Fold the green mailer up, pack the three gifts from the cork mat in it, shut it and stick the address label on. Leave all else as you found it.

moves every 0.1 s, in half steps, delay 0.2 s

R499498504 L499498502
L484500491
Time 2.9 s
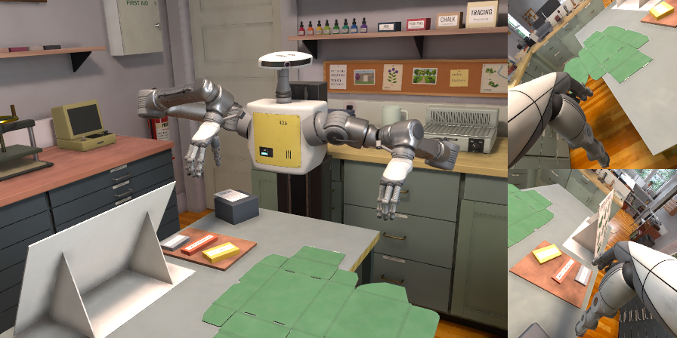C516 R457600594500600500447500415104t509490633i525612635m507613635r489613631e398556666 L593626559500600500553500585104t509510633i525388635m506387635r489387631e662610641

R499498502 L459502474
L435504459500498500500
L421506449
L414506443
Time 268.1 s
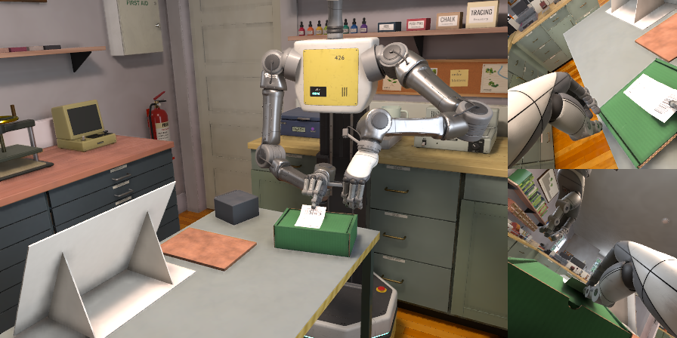C516 R539630578472557423480418446000t517543633i518555635m507548568r489546560e508622702 L563617552499599516551486585012t516463635i525436635m506435635r488434631e662570594

R500498508500504500500t498510497 L407522534500498500500
R500498508t499510496 L412522532
R500498506500502500500t498510496 L426526527e430520497
Rt498510496 L444534522
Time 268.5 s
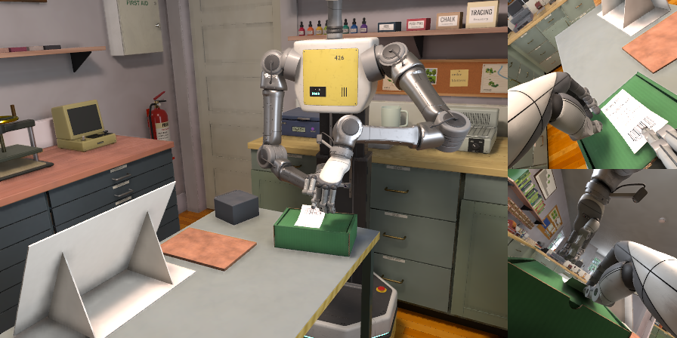C516 R539630579470557424478418447000t517543634i518555635m507548568r489546560e509623703 L544622558499599517551486585012t516463634i525436635m506435635r488434631e646577592

Rt498510497 L468538512
Rt498510497 L488540507
Rt498510497 L499534504
Rt499511496i503487495 L499522504
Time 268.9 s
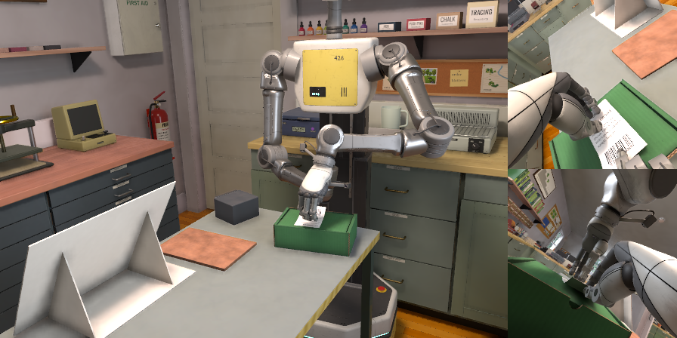C516 R539630580469557424478418447000t517543634i518554635m507548568r489546560e510623703 L534630561499599517551486585012t516463635i525436635m506435635r488434631e635581593

R499498502t499511496 L501512504
Rt499511496i502487495 L501512504501500498500i500498501
Rt499511496 Li500497501m501497502
Rt499511496
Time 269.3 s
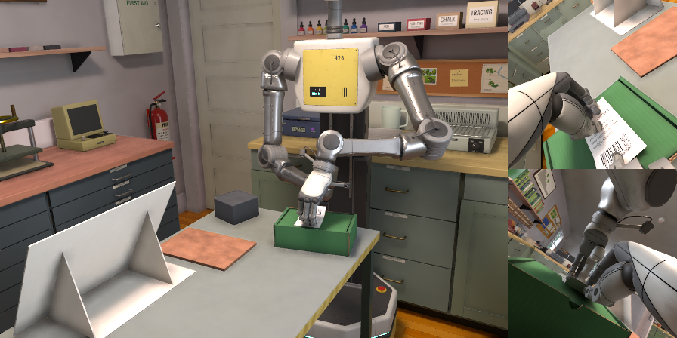C516 R539630580469557424478418447000t517543634i521554635m507548568r489546560e510623703 L534632561499599516551487585010t516463635i525437635m506437634r488435631e634584594

Rt499511496 Li500496502m501496503
Rt499512496 Li501495502m501495503
R500498500t499512496
Rt500512496 Li501494502m500494503
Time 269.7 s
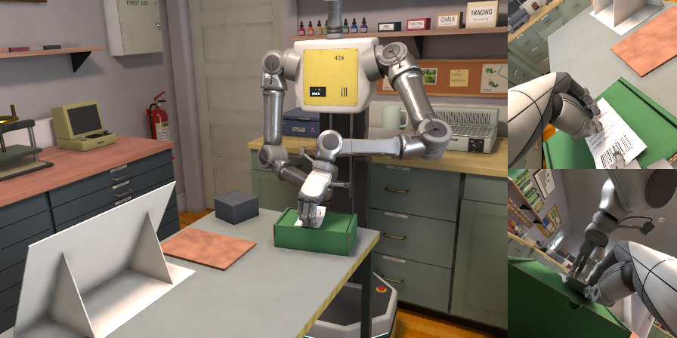C516 R539630580469557424478418447000t517542634i519554635m507548568r489546560e510623703 L533632561499599516551487585009t516463635i524438635m507438634r488435631e634584594

Rt500512496 Li501493502m500493503
Rt500512496
Rt500512496 Li501492502m500492504
Rt499511496i501489495
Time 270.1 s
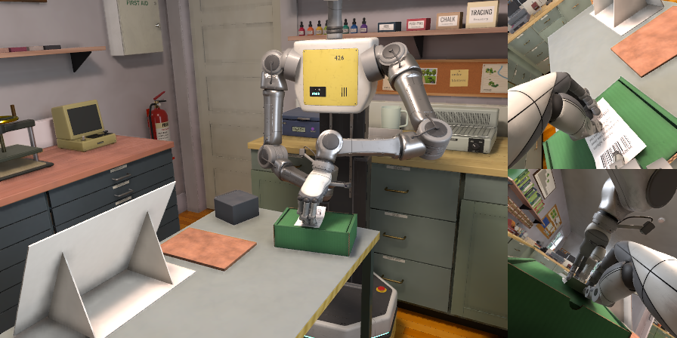C516 R539630580469557424478418447000t517542634i519554635m507548568r489546560e510623703 L533632561499599516551487585009t516463635i524438635m507438634r488435631e634584594

Rt500505498i501495498 Li501492502m500492504
Rt500499500i501500500 Li501491502m500491504
Ri501501500
Rt500499500i500501500 Li502491502
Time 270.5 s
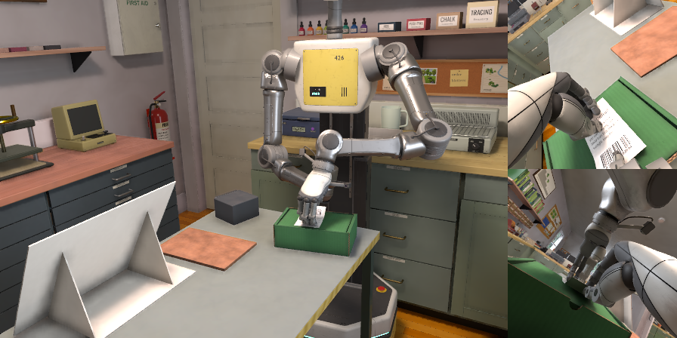C516 R539630580469557424478418447000t517542634i519554635m507548568r489546560e510623703 L533632561499599516551487585010t516463635i524437635m506437634r488435631e634584594

Rt500499500i500501500 Li502491502m501490504
Rt500498500i500502500
Rt499494500i499507500m500500502r500499502
Rt498489500i498512500m500499506r500499505 Lm501490505
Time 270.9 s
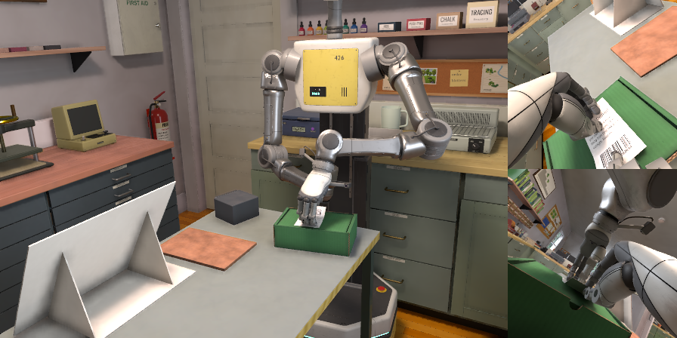C516 R539630580469557424478418447000t517540634i519555635m507548568r489546560e510623703 L533632561499599516551487585011t516463635i525436635m506437634r488435631e634583594

Rt498486500i498513501m500497506r500498508
Rt498487500i498510501m500499507r500498507 Li501491502m500489505
Rt499490499m500501504r500499505
Rt499492500i499502500m500501504r500499503 Lm500488505
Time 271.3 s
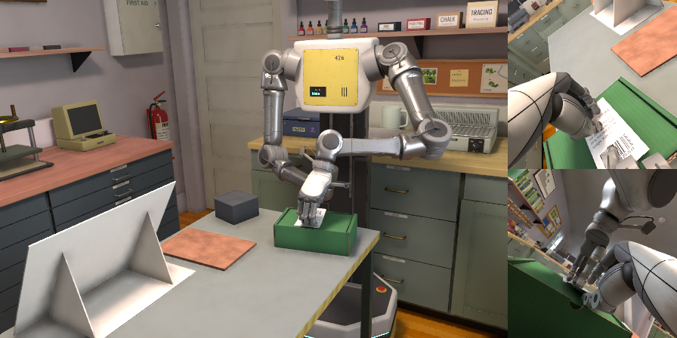C516 R540630579469557424478418447011t515530634i517568635m507546574r489544566e510623702 L534632561499599516551487585011t516463634i525436635m507437635r488435631e634583594

R501498511r500500502
R505498520m500500502r500500502 Lm501487505
R508496531m500500502
R511494536t499494501
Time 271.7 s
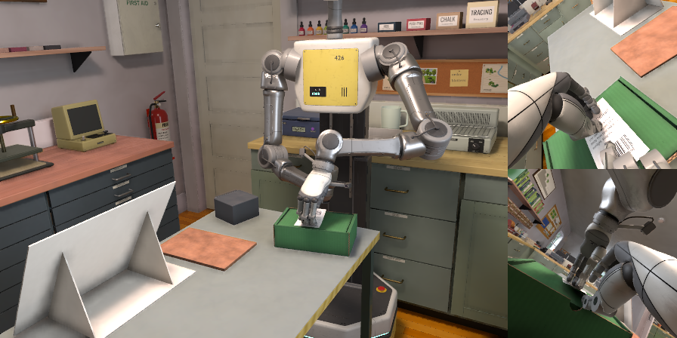C516 R540630579469557424478418447016t515527633i516571636m507547578r489543570e510623702 L533632561499599516551487585011t516463634i525435635m506437635r488435631e634583594

R511494536 Lm501487505
R512492539t499496502
R511490534
R505496518t500499501 Li502492503
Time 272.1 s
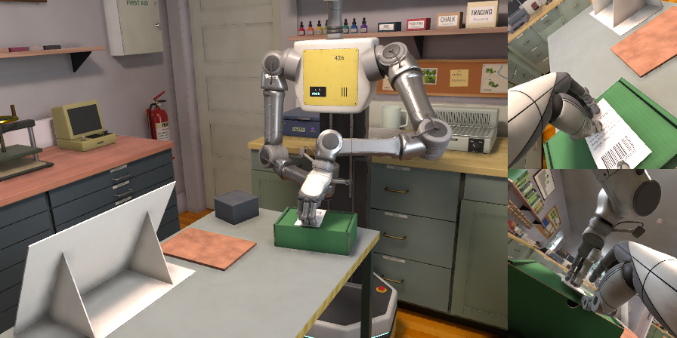C516 R542629586469557424478418447017t515526634i516571636m507547580r489544571e511624707 L533632561499599516551487585011t516463634i525435635m507437634r488435631e634584594

R499500502t501506500 Lm500486506
Rt501508499
Li501493502
hold
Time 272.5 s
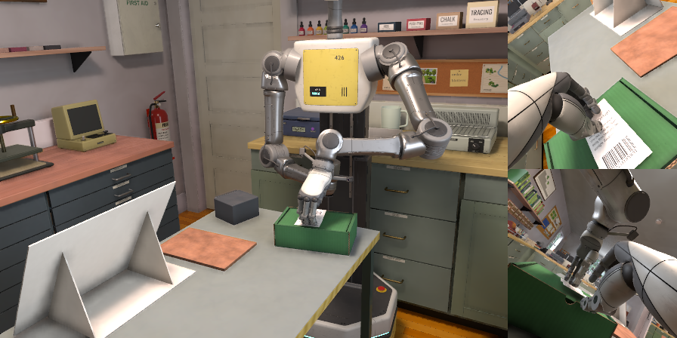C516 R543628590469557424478418447018t514525635i516571636m507547580r489544571e512624711 L534632561499599516551487585012t516463634i525435636m507436635r488435631e634583594

hold
Li501493501
R498502499 Lm501486505
hold
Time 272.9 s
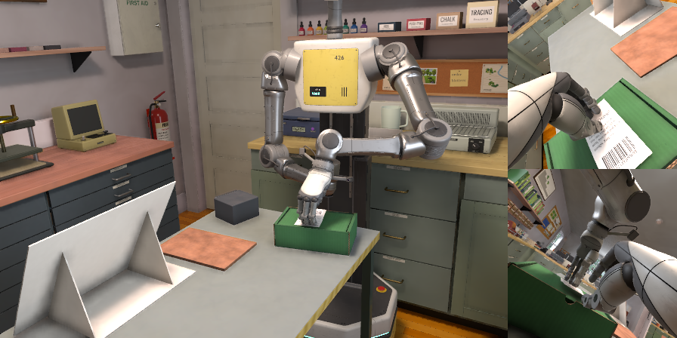C516 R543628589469557424478418447013t515530634i516571636m507547580r489544571e511624711 L533632561499599516551487585012t516463634i525435636m506436635r488435631e634583594

Lm501485505
hold
R495496503502498501500t500502500i500497500
R478486511506490500500t500504500i500494500e465498513 Li501494501
R464478517509482498500
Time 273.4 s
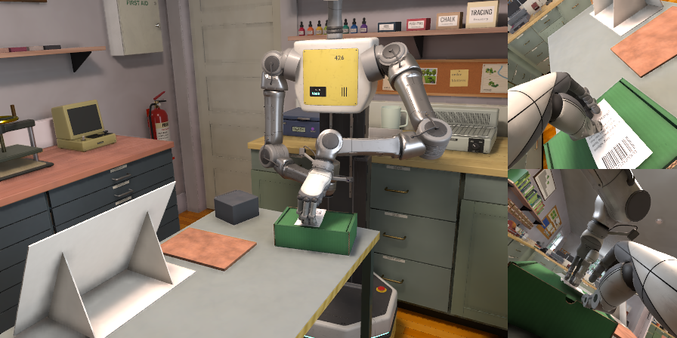C516 R543628589469557424478418447013t515530634i516571636m507547580r489544571e511624711 L533632561499599516551487585012t516463634i525435636m506436635r488435631e634583594

R457476519513474499500t501504500i501494500 Li501495501m501484505
R455476519514470502500t501504500i501494500
R456476515514468502500t501504500
R457478507515466500500t501504500
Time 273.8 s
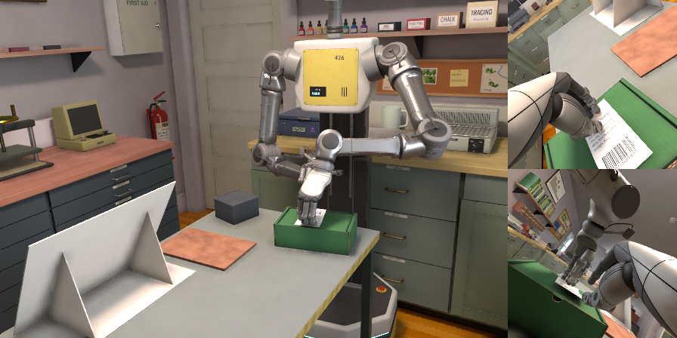C516 R537625592478563425485422439006t516534634i517565636m507547580r489544571e501624716 L533632561499599516551487585012t516463634i525434635m506436635r488435631e634583594

R456486494516466500500t501504500 Li500496502m501484506
R456494479516468500500t500503499i500496498m500500499r500500499
R461502468516468500500t500499500i499500500m500500501r500499500 Li500497501
R467508462516466500500t500500501i500502500m500500501r500499500e394428441
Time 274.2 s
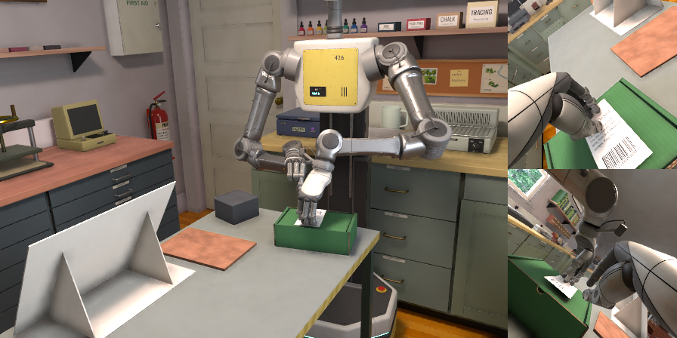C516 R529621594496571429502429429000t517538634i518561636m507547580r489544571e481618717 L533632561499599516551487585012t516463634i525434636m507436635r488435631e634583594

R468508460516466500500t500501501i500502501m500500501r500500501e400418435
R468510460516468500500r500501500e411414434
R469512462516468500500 L506512502
R470518465516470500500 Lm501483506
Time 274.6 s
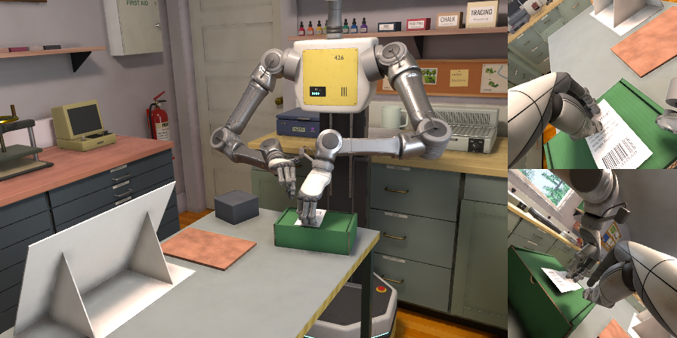C516 R522622587512579439520438424000t517539635i518561635m507547581r489543571e459603706 L533632561499599515551487585012t516463634i525435636m507436635r488435631e634583594

R478530475513478499500
R487538486506488500500 Li500498501
R495534495 L506510502
R500526500 L509510507m500484506
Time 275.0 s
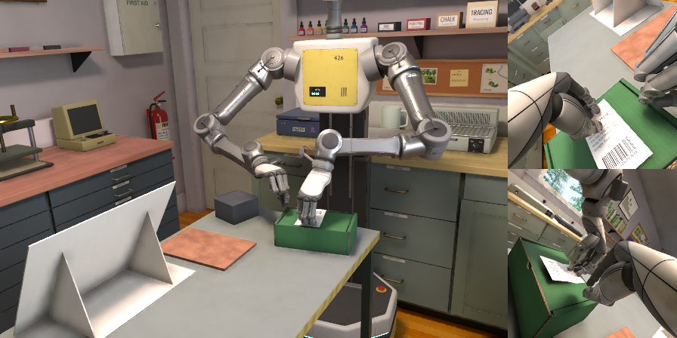C516 R516627580523584451536446424000t517541635i518560636m507547581r489544571e447588695 L533632561499599516551487585012t516463634i525434636m507436635r488435631e634583594

R502514501 L513512522
Rt499496501 L518514540i500500499
Rt499494501 L520518553i500502499m500490504
Rt499493501 L522522562i500503499m501495503
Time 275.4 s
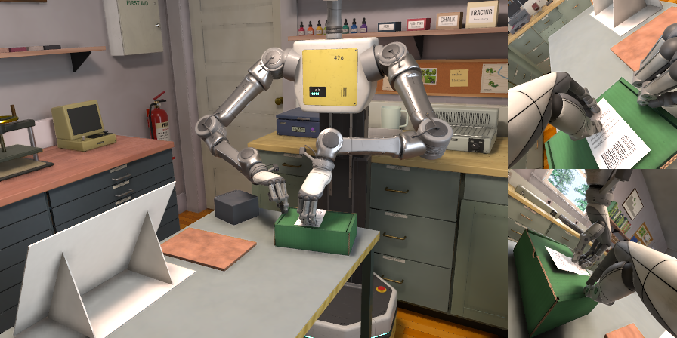C516 R515632579524585452538447424000t518545633i518561636m507547581r489544571e449590695 L534631563499599515551487585016t516463634i525433637m506430637r488435631e635584594

Rt499492502 L524524563m501497502
Rt498491502 L524524563m501501501e522516519
Rt498490503 L521526566m501507500e518516517
L511528565m500515500
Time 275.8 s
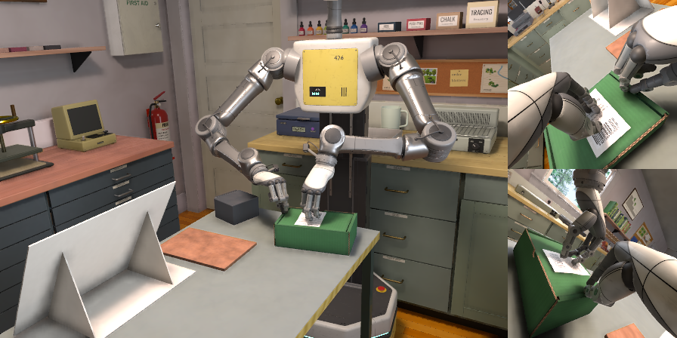C516 R516632579524585452538447424000t518545633i518561636m507547581r489544571e449590695 L538631572498599513551490586021t516464634i525435635m507417639r488435631e640587598

Rt498489503 L487528553m500518499
L467522528m500515499
Rt498488503 L464516494m500512498
Rt498487503 L472508467m500505500
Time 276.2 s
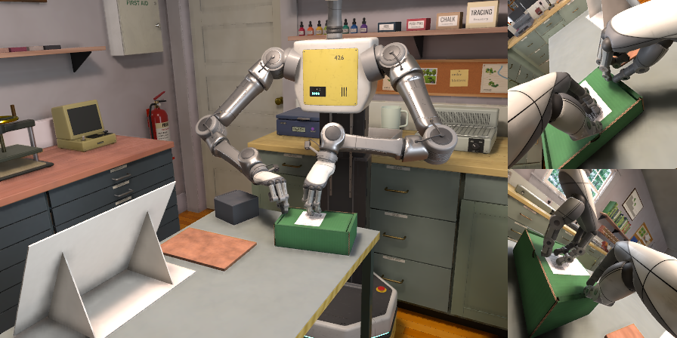C516 R516632579524585452538447424000t518544633i518561636m507547581r489544571e449590695 L538632583498599513551490586016t516464635i525436635m507427637r488435631e641590601

L480504453
Rt498486503 L483502448i501494502m500497502
Rt498485503 L486502446e482480483
R501508502 L484502446i501492502m500495502e482480483
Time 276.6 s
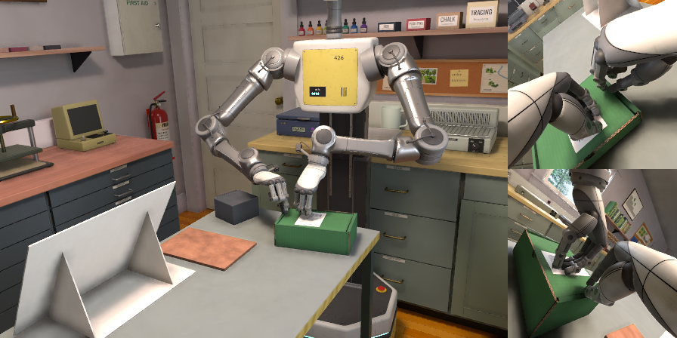C516 R516632579524585452538447424000t517544634i518561636m507547581r489544571e449590695 L532633578500599516551486585006t516464635i524440634m506443634r488436631e634589599

Rt497484503 L485502448i501491502m500494502r500497501e481484486
L490502456i501491503m500493503e482488489
Rt497484503 L495504474i501491503m500491503e491494495
Rt497483503 Li501491503m501490503e496498499
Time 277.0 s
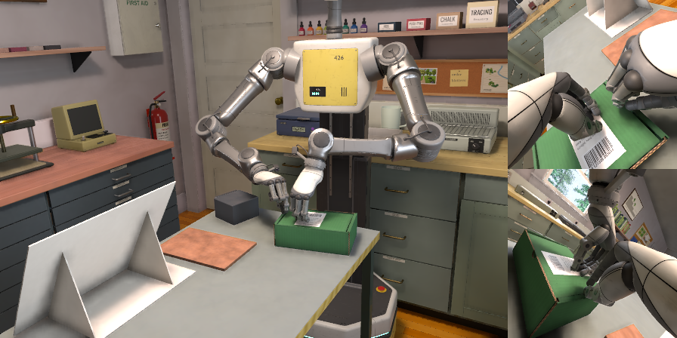C516 R516632579524584452538447424000t517543634i518561636m507547581r489544571e449590695 L528633567500599516551486585007t516463635i524439634m506442634r488436631e629585595

Lm501490503
Rt497482503 Li501491502m501490503
R499500502 L502498499t500502500i501489502m501490503
R499474504t497482503 L504470499t499505500i501485502m500485503r500496500
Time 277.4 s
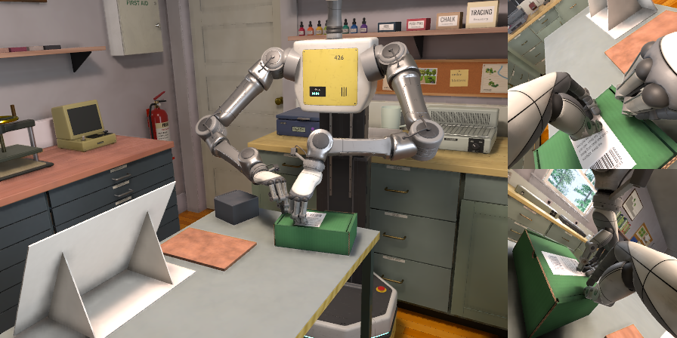C516 R516632579524584452538446425000t517543634i518561636m507547581r489544571e449590695 L527632564500599516551486585010t516463634i524437635m506438634r488434632e628584594

R492446508t497483503 L516444500t499508500i501483501m500483502r500493500
R477426525t499492501 L548432501t498510500i500492499m499490499r500490500
R459424543t501507499i499503500 L579440499498502501500t498511499r500489500
R447432556t502508498i499506500 L600454499495508503500t498511500i499497499m500496499r500489500
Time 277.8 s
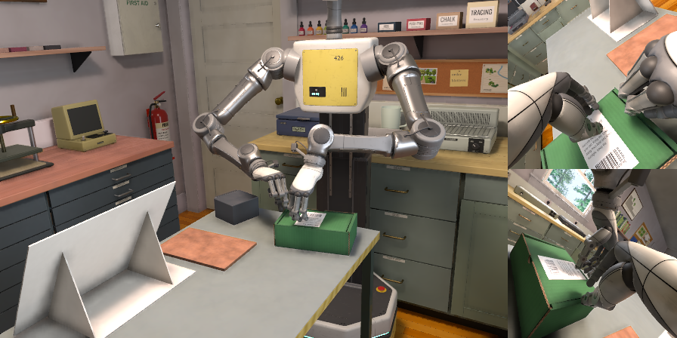C516 R515626579524585452538447424011t514527637i518560636m507547581r489544571e445586694 L528627564500599516551486585029t516468634i525422637m507423637r488430632e630582593

R442444559t501504498i499509500 L610468500490516506500t498511499i499494499m500494499r500489500e617472512
R441454556t499496499i499511500 L611474498486522506500t498511500i500491499m500491499r500489500e629466521
R446460551t499492499i500512500m500500499 L611476496483522508500t498511500i500490500m500490500r500489500e628462532
R453464543t498490499i499512500 L611476498483522508500t498511500i500489500m500489500r500489500
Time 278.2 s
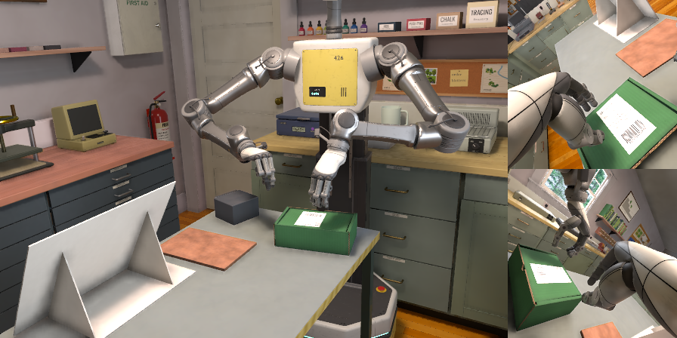C516 R504612590523585452538447424007t516533635i517565636m507547581r489544571e434572704 L547617563498599512556491583048t513481634i525416636m506416636r488416632e650577593

R461470537t498489499i499511500 L608476499485524508500t498511500i500489500m500489500r500489499
R469476529t498489500i499511500 L601478497486522506500t498511500i500489500m500489500r500489499
R477484523t498489500i500511500 L590480496486520506500t498511500i500489500m500489500r500489500
R489492511t498489500i500511500 L578484497488516507500t498511499i500489500m500489500r500491500
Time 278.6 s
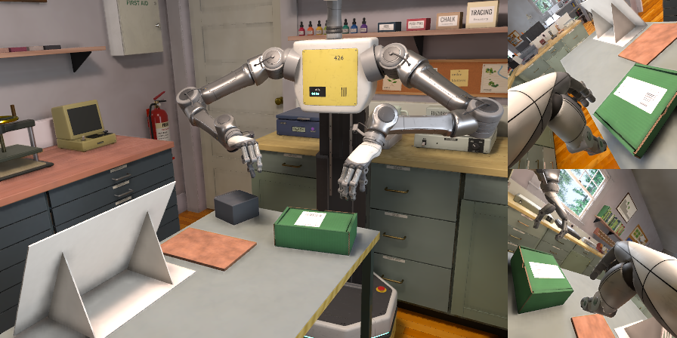C516 R494604599524585452538447424025t514522634i516580636m507547580r489544571e428562716 L570611562493600500569505572075t511494634i525403635m506403635r488402632e678568602

Rt498489500i500511500 L565486497490514506500t499508499i500495500m500491500r500492500
Rt498489500i500511500 L552488500493510504500i500496499
R499500502t498489500i500511500 L537490500495508503500
Rt498489499i500511499 L520496502
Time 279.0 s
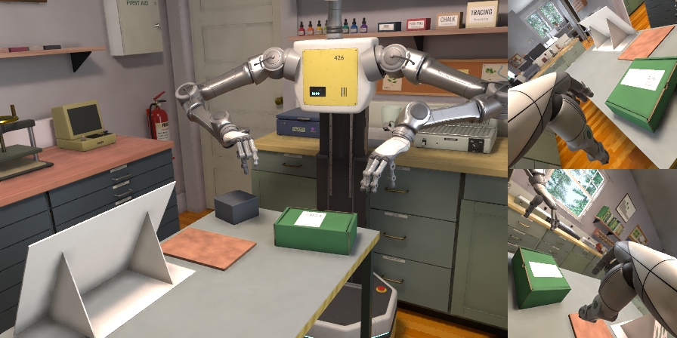C516 R491602602524585452538447424046t512508634i516594636m507547580r489544571e426559719 L587608560488599491577515562103t509508633i525389635m506389636r488390631e695556612

Rt498489499i500510499 L506498502i500499500
Ri501507499
hold
hold
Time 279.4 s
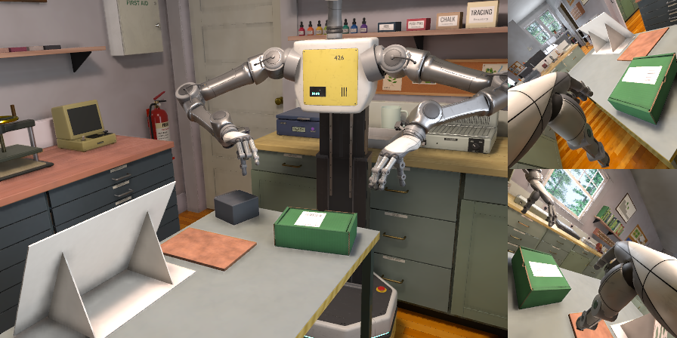C516 R491602602524585453538447424067t509494634i516608635m507547580r489544571e426559719 L592607560486598490579517558104t509510633i525387635m506387636r488387631e700551615

hold
R503498505 L501498502
L502500501
hold
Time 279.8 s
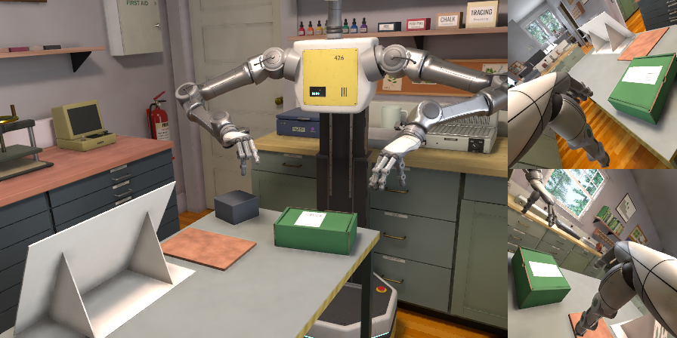C516 R491602602524585453538447424073t509490633i517611635m507547580r489544571e426559719 L592607560486598490579517558104t509510633i525387635m506387636r488387631e699551615

hold
hold
hold
hold
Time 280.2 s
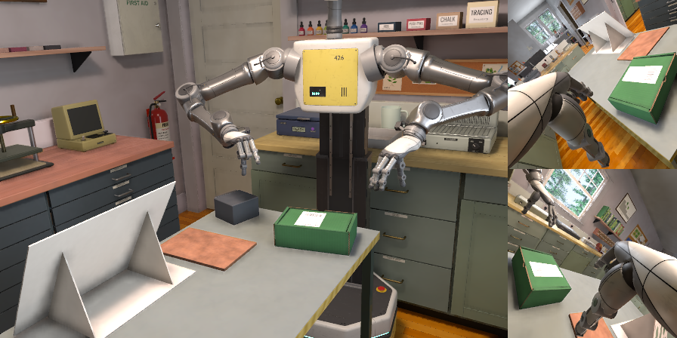C516 R491602602524585453538447424073t509490633i517611635m507547580r489544571e426559719 L592607560486599490579517558104t509510633i525387635m506387636r488387631e700551615

hold
hold
hold
hold
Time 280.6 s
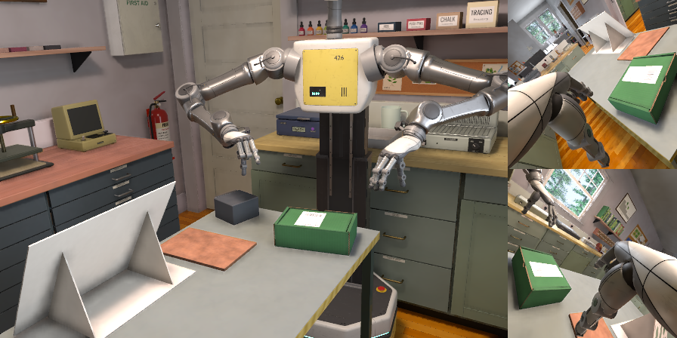C516 R491602602524585453538447424073t509490633i517611635m507547580r489544571e426559719 L592607560486599490579517559104t509510633i525387635m506387636r488387631e700551615

hold
hold
hold
hold
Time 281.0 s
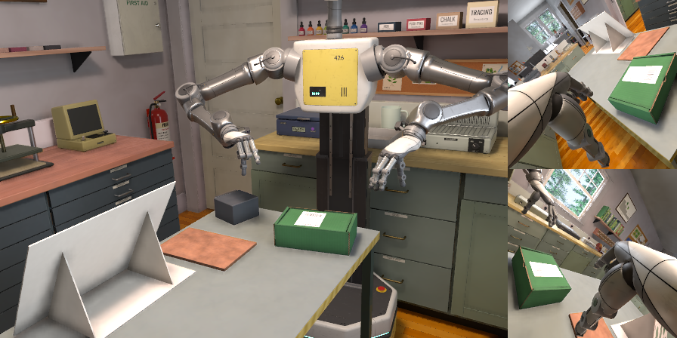C516 R491602602524585453538447424073t509490633i517611635m507547580r489544571e426559719 L592607560486599490579517559104t509510633i525387635m506387636r488387631e700551615

done
